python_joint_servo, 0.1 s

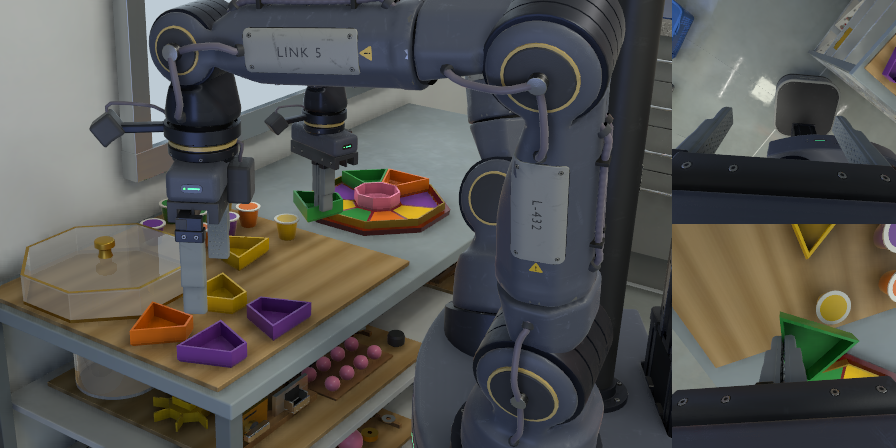R joints 27 9 -9 109 -18 52 -70, 327 -444 84, 0 1 -100, 69 -73 -1, 2. L joints -23 6 -6 96 -19 85 20, 385 199 265, 0 0 -100, 0 -100 0, 110. Torso joints 507. Base. Camera 202 1103 705, 6 -92 -39, -100 -7 2
right.servo_j([0.475, 0.160, -0.165, 1.904, -0.320, 0.899, -1.216])
right.gripper.move(0.002)
left.servo_j([-0.403, 0.103, -0.110, 1.675, -0.324, 1.475, 0.343])
left.gripper.move(0.110)
torso.move(0.507)
base.move(0.000, 0.000, 0.000)

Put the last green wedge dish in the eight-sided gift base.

right.servo_j([0.640, 0.157, -0.189, 1.844, -0.263, 0.900, -1.792])
right.gripper.move(0.000)
left.servo_j([-0.403, 0.104, -0.110, 1.675, -0.325, 1.475, 0.344])
